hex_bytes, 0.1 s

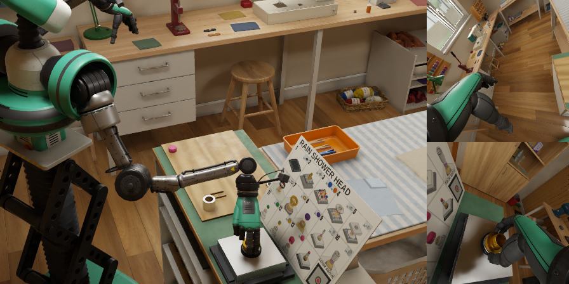R 108 1102 1133, -1 100 0, -2 0 -100, 49, tips 14 13 125, 24 76 126, 6 77 126, -10 42 56, -22 42 51. L -328 784 1880, 0 100 0, -61 0 -80, 96, tips 15 12 123, 21 -106 124, 4 -106 125, -13 -107 122, -28 -104 102. Base. Camera 1189, 0 56 83, 100 0 0

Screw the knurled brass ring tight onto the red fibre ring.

8008008007FF7FD7AA7288037EE800803813802800800800800800800800800800800800800800800800000800800800800800800800800800800800800800800800800800800
